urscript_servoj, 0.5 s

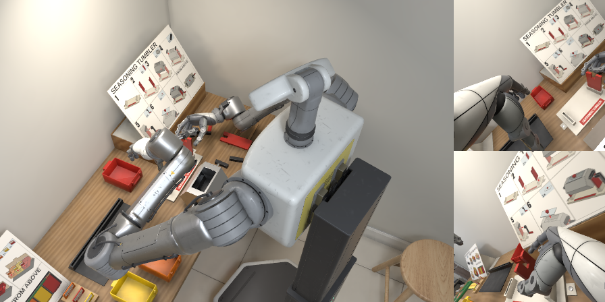R joints 34 45 -80 69 20 40 113, 591 -146 119, -22 95 -22, 97 22 -4, 43, tips 12 10 134, 18 90 136, 7 47 73, -11 44 65. L joints 39 37 -60 135 17 -105 80, 515 94 283, 0 0 -100, -100 0 0, 104, tips 9 10 133, 25 -112 135, 6 -113 135, -11 -113 131. Torso joints 887. Base. Camera -232 614 1499, 38 -47 -80, -78 -63 0
servoj([0.5880, 0.7896, -1.3983, 1.2003, 0.3546, 0.6948, 1.9723]) # right
rq_move(150) # right
set_thumb([0.012, 0.010, 0.134]) # right
set_index([0.018, 0.090, 0.136]) # right
set_middle([0.007, 0.047, 0.073]) # right
set_ring([-0.011, 0.044, 0.065]) # right
servoj([0.6849, 0.6460, -1.0532, 2.3506, 0.2997, -1.8254, 1.3906]) # left
rq_move(0) # left
set_thumb([0.009, 0.010, 0.133]) # left
set_index([0.025, -0.112, 0.135]) # left
set_middle([0.006, -0.113, 0.135]) # left
set_ring([-0.011, -0.113, 0.131]) # left
set_torso([0.887])
set_base([0.000, 0.000, 0.0000])

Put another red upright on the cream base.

servoj([0.5888, 0.7943, -1.3969, 1.2074, 0.3541, 0.6918, 1.9741]) # right
rq_move(147) # right
set_index([0.017, 0.093, 0.136]) # right
set_middle([0.007, 0.047, 0.080]) # right
set_ring([-0.011, 0.044, 0.071]) # right
set_base([0.000, 0.000, 0.0002])
